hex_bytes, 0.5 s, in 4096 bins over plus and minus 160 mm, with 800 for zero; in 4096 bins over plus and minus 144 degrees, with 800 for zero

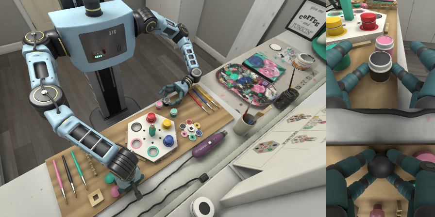R -78 695 143, 0 100 0, -82 0 -57, 14, tips 19 -14 130, 19 16 130, -19 15 130, -19 -14 130. L 72 672 544, -72 21 -67, -68 0 73, 78, tips 19 47 131, 19 -47 131, -19 -24 130, -19 22 130. Base. Camera 720, 6 81 58, 100 -7 0

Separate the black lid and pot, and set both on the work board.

8028097F98007FD800FA380078182F8008A483F8008A984A80075084E7FD8048008008008004CF80080080080080080080073C8448008BD843800800800
